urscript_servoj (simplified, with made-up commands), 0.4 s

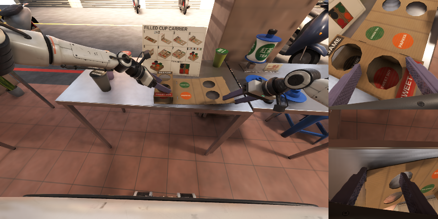R joints 57 67 -59 93 85 -58 25, 573 -349 843, 46 30 -83, 0 94 33, 71. L joints 106 20 -133 74 -19 22 -55, 645 17 874, 36 -63 -69, -87 -49 0, 96. Torso joints 300. Base. Camera 145 2 1264, 64 2 -77, 3 -100 0
right: servoj([0.9977, 1.1735, -1.0346, 1.6190, 1.4807, -1.0103, 0.4325])
right: rq_move(114)
left: servoj([1.8462, 0.3568, -2.3219, 1.2840, -0.3326, 0.3791, -0.9657])
left: rq_move(63)
set_torso([0.300])
set_base([0.000, 0.000, 0.0000])

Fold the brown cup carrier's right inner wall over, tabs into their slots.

right: servoj([0.8039, 1.3436, -0.9677, 1.7596, 1.6428, -0.5764, 0.4707])
right: rq_move(127)
left: servoj([1.8351, 0.3440, -2.3344, 1.2725, -0.3365, 0.3861, -0.9630])
set_base([0.000, 0.000, 0.0001])
